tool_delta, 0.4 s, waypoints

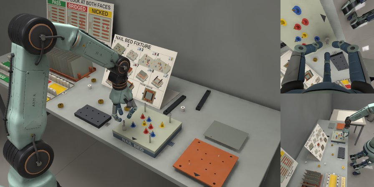R -100 732 912, 1 100 1, -100 1 8, 31, tips 0 -23 146, 21 12 146, -20 12 146. Base. Camera 853, -2 56 83, 100 4 0

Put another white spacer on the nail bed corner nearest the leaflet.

R500500495500500500500t500500500i501500500m500500500
